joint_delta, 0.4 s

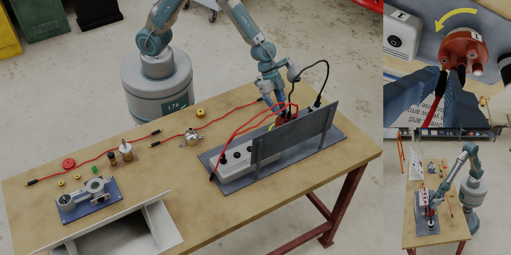R joints -28 28 113 -55 16 78, 603 235 146, 54 3 -84, -1 100 2, 12. Torso joints 195. Base. Camera 1316 -593 1212, -59 34 -73, 55 83 -6

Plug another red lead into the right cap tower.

R501511512388485613488 B500500500
